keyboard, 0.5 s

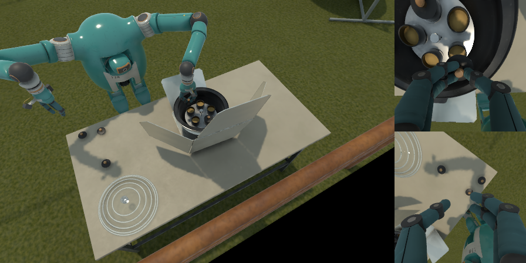R -634 784 586, 1 100 0, -89 1 47, 33, tips 0 -26 146, 12 25 147, -12 24 147. L -54 968 807, 0 100 1, -92 0 -38, 6, tips 0 13 145, 12 -10 146, -12 -10 146. Base. Camera 1185, 0 85 52, 100 0 0

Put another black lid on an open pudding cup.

L> d123 f28 w9 q10 x6
